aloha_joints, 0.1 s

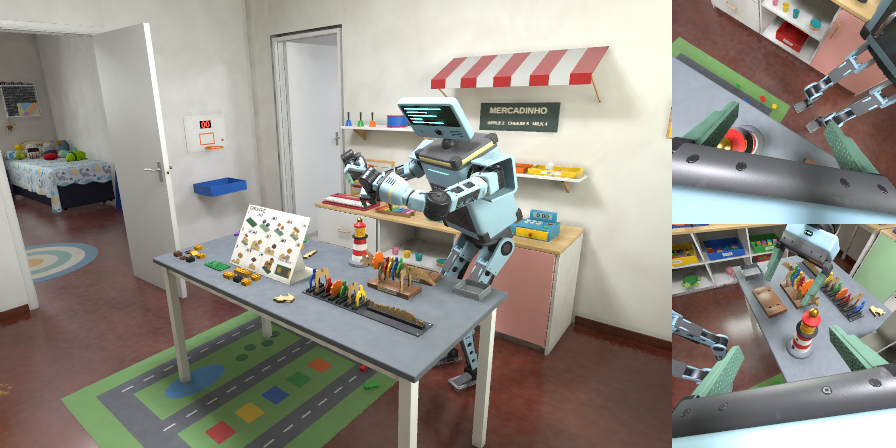R joints 73 48 -22 108 -69 86 -58, 472 -194 336, 2 84 -55, 95 15 27, 110. L joints 102 18 -64 80 -69 94 -66, 477 -3 272, -43 -49 -76, -75 66 0, 110. Torso joints 415. Base. Camera 1330 1766 785, -33 -90 -29, -94 35 -3
[1.779, 0.310, -1.120, 1.401, -1.199, 1.648, -1.159, 1.00, 1.277, 0.846, -0.390, 1.887, -1.197, 1.494, -1.008, 1.00, 0.415, 0.000, 0.000, 0.000]

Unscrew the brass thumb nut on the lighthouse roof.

[1.901, 0.240, -1.263, 1.327, -1.237, 1.637, -1.192, 1.00, 1.280, 0.846, -0.389, 1.888, -1.196, 1.494, -1.006, 1.00, 0.415, 0.000, 0.000, 0.000]
